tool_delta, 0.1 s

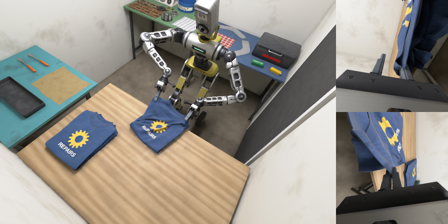R -6 959 820, -34 53 -77, -21 -85 -49, 5. L 202 1000 676, -56 0 -83, 0 100 0, 36. Base. Camera 1841, 7 80 60, 100 -8 0

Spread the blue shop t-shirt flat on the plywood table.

R500500500500500500502 L492499504500499499500 B500500500
